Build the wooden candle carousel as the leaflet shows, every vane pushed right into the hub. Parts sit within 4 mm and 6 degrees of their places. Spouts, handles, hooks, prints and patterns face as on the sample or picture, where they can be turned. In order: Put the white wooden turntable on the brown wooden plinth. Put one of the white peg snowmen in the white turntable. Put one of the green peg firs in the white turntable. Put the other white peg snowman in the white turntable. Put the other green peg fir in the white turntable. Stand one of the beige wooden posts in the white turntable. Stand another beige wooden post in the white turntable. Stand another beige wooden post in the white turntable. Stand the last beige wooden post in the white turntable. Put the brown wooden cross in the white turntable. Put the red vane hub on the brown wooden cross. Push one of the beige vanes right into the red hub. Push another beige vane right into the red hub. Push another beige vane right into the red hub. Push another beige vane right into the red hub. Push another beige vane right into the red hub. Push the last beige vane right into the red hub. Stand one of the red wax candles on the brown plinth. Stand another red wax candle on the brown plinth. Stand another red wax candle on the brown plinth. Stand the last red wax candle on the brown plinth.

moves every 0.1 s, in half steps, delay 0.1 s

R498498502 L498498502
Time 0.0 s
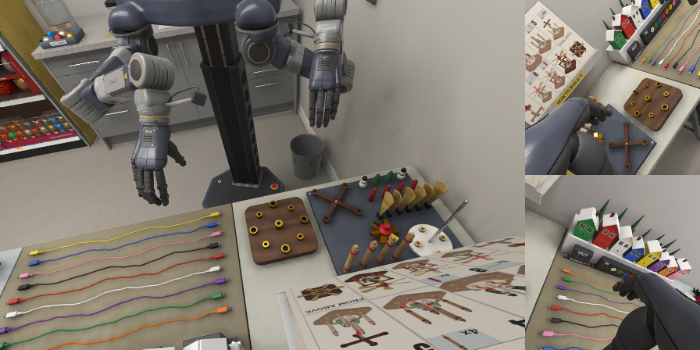C550 R437614341500600500482500402096t515488623i521606624m504606625r487607622l472604602e374590396 L527608392500600500518500598096t515512623i521394624m504394625r487393622l472396602e557620453

R498494502 L498492502
R498480504e502482500 L498480504e500482498
R498462504e500464500 L498464504e500466500
R498450502e502456500 L498452504e502454498
R498450502e502456500 L498450504e502456490
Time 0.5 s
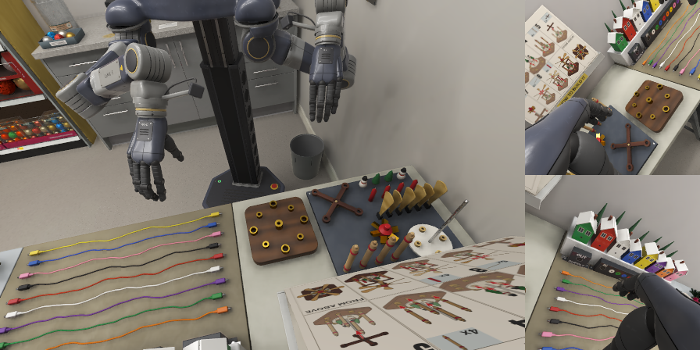C550 R437608341500600500482500402096t515488623i521606624m504606625r487607622l472604602e374586396 L527602392500600500518500598096t515512623i521394624m504394625r487393622l472396602e557615453

R498454502e502458500 L498454502e500458492
R498460502e500460500 L498460500e500458502
R498470502e498466500 L498468502e496466508
R498484504e498480500 Le494484506
L498496504
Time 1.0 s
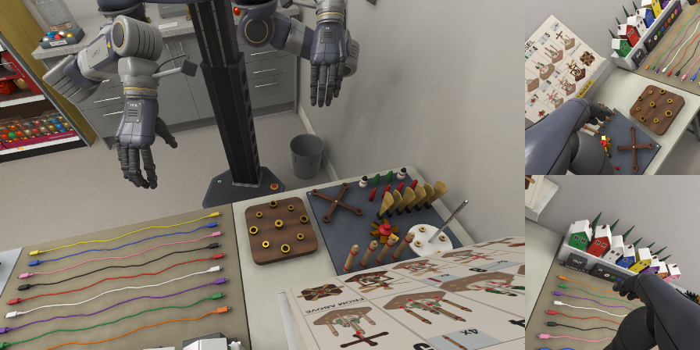C550 R437597341500600500482500402096t515488623i521606624m504606625r487607622l472604602e374573396 L527591392500600500518500598096t515512623i521394624m504394625r487393622l472396602e557603453

hold
hold
hold
hold
B502503508
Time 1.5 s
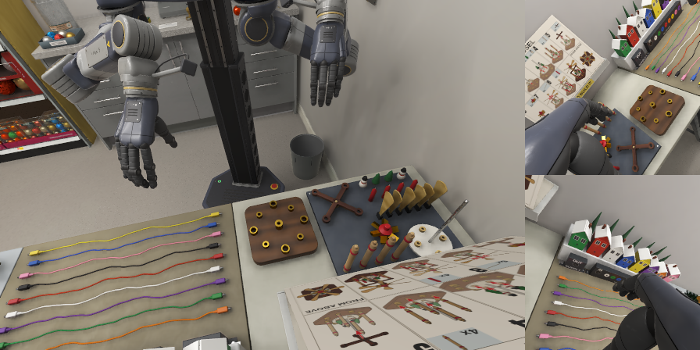C550 R437598341500600500482500402096t515488623i521606624m504606625r487607622l472604602e374574396 L527592392500600500518500598096t515512623i521394624m504394625r487393622l472396602e557604453

B506509523
B511516540
B515521553
B517525562
B518527567
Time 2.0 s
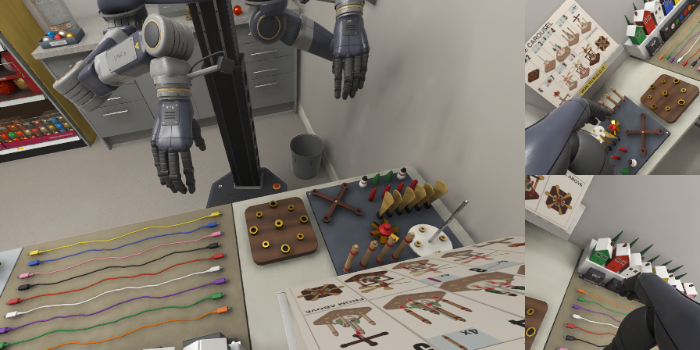C550 R467598334500600500497500400096t515488623i521606624m504606625r487607622l472604602e396574379 L548592399500600500503500600096t515512623i521394624m504394625r487393622l472396602e568603464

B518527566
B516524561
B513520550
B510515537
B506508520
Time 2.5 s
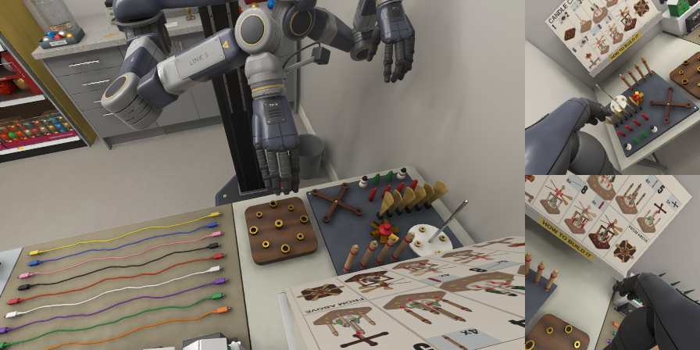C550 R506598333499600500517500401096t515488623i521606624m504606625r487607622l472604602e424573364 L573592413499600500483500599096t515512623i521394624m504394625r487393622l472396602e578604479

hold
hold
hold
hold
hold
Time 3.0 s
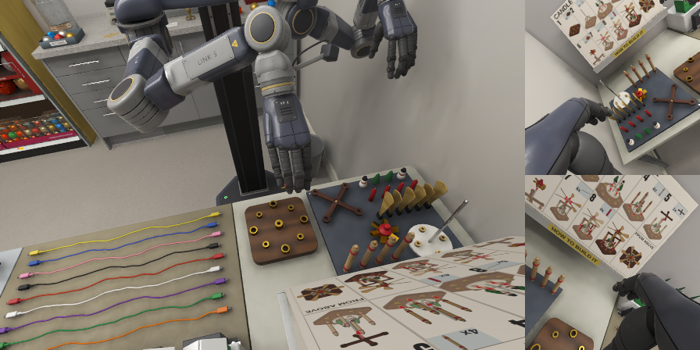C550 R508597334500600500519500402096t515488623i521606624m504606625r487607622l472604602e430574361 L573591414500600500481500598096t515512623i521394624m504394625r487393622l472396602e580603482

hold
hold
hold
hold
hold
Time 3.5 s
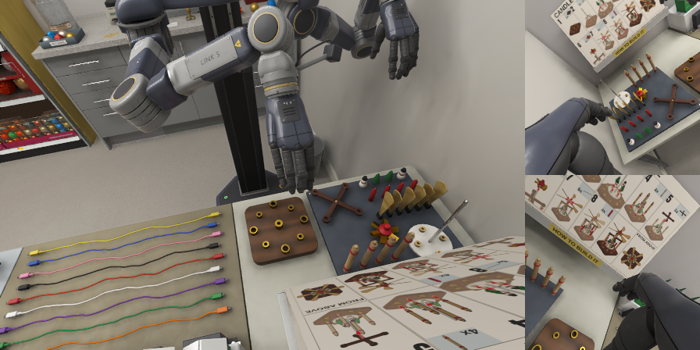C550 R509598334500600500519500402096t515488623i521606624m504606625r487607622l472604602e430574361 L574591414500600500481500598096t515512623i521394624m504394625r487393622l472396602e580603482

hold
Li501500500r500508501l500501501
Li502500500m501500500r500538496l502520507
Lm502500500r502563471l505552498
Li502500500r502554450l507563471
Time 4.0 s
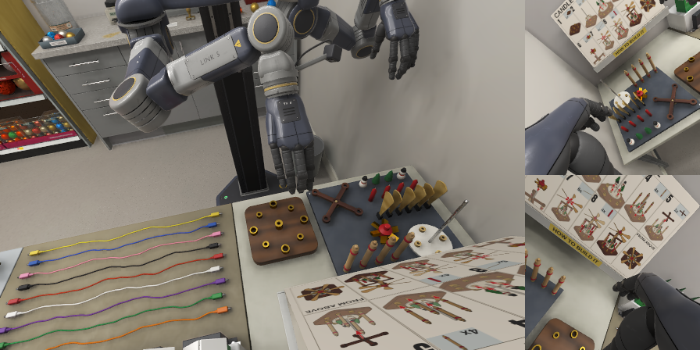C550 R510598334500600500519500402096t515488623i521606624m504606625r487607622l472604602e430574361 L575592414500600500481500598096t515512623i523395624m505394625r487433616l474419609e579603482

Lr502528451l505542452
Lr501505472
Ll500500482
Lr500499497
Ll501500498
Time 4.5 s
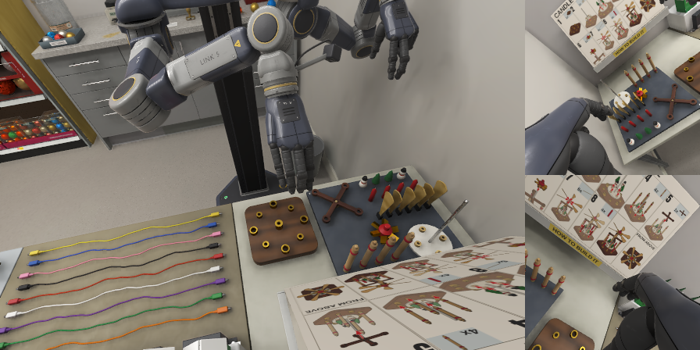C550 R509598334500600500519500402096t515488623i521606624m504606625r487607622l472604602e430574361 L574591414500600500481500598096t515512623i524395624m506394625r490460567l478462561e579603482

Ri501500500r500492501l500499501 Lr500500499
Ri502500500m501500500r500462496l502480507
Rm502500500r502437471l505448498
Ri502500500m502500500r502446450l507437471
Rr502473451l505458452
Rr501495472
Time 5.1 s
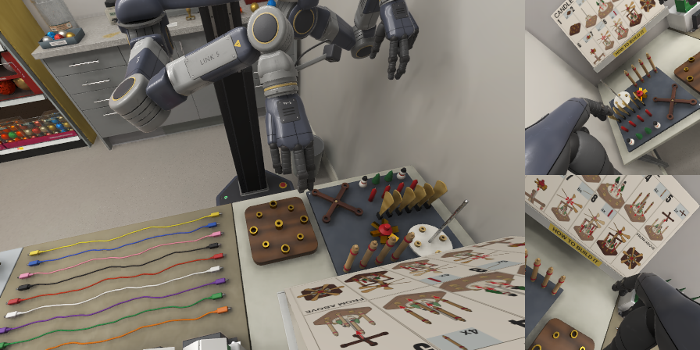C550 R509598334500600500519500402096t515488623i523605624m506606625r489541584l478543590e430574361 L574591414500600500481500598096t515512623i524395624m506394625r490460566l479461560e579603482

Rl500500482
hold
Rr500500498l501500498
Rr500500499 L498502502
L498506504502498502500
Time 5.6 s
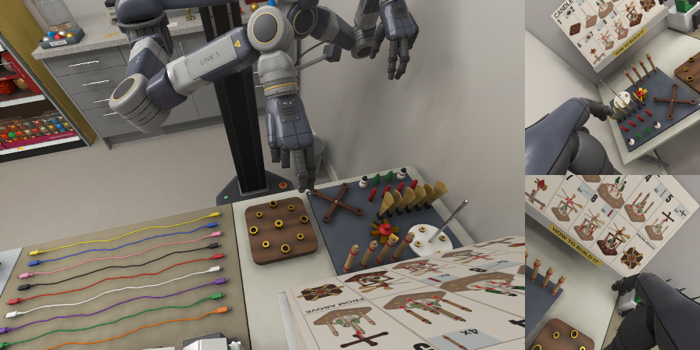C550 R509598334500600500519500402096t515488623i524605624m506606625r490540566l479539560e430574361 L574592414500600500481500598096t515512623i524395624m506394625r490460566l479461560e579603482

L498512508502496504500
L500518510504494506500e488508512
L500524510504494508500e487508516
L500528512506492510500e485512519
L498532514506492512500e481514519
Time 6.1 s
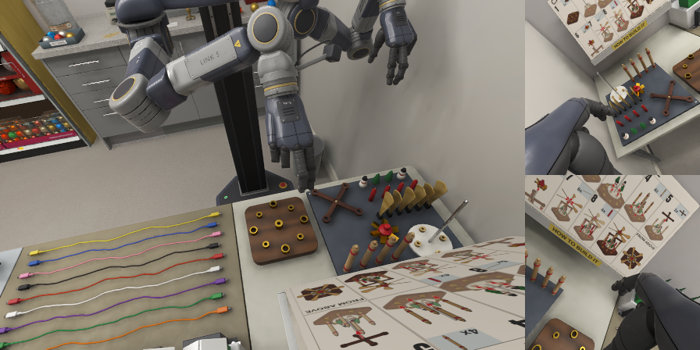C550 R509598334500600500519500402096t515488623i524605624m506606625r490540566l479539560e430574361 L575598417493600504476494597096t515512623i524395624m506394625r490460566l479461560e576606486

L497538516506490514500e475518523
L495544518509488516500e471520523
L493546520509488518500e469520523
L491550522509488520500e465522525
L487556522509488520500e459526525
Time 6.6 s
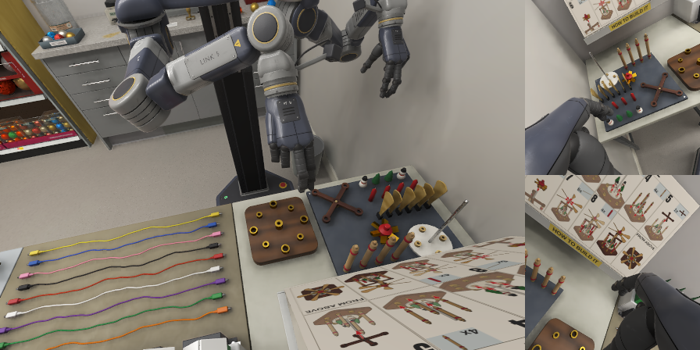C550 R509598334500600500519500402096t515488623i524605624m506606625r490540566l479539560e430573361 L574609421478597510469484593096t515512623i524395624m506394625r490460566l479461560e570611491

L481558521509486522500e455526523
L477560519507486524500e451526522
L471560517507486524500e449528520
L464562515507486526500e446528516
L458560513505488526500e440530514
